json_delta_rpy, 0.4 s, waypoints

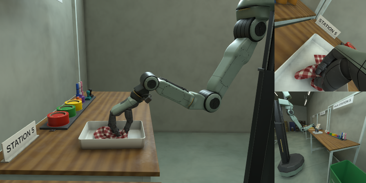R 710 201 873, 0 0 -100, 100 5 0, 10, tips 20 42 148, 27 69 151, 5 72 150, -17 75 147. Base. Camera 638 1026 1246, 0 -98 -22, -100 0 1

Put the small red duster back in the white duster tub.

{"arm": {"grip": 0.40, "thumb": {"thumb_x": 0.1, "thumb_y": -18.2, "thumb_z": -0.2}, "index": {"index_x": 0.1, "index_y": 19.7, "index_z": -1.4}, "middle": {"middle_x": 0.0, "middle_y": 16.9, "middle_z": -0.8}, "ring": {"ring_x": 0.5, "ring_y": 13.8, "ring_z": -1.4}}}
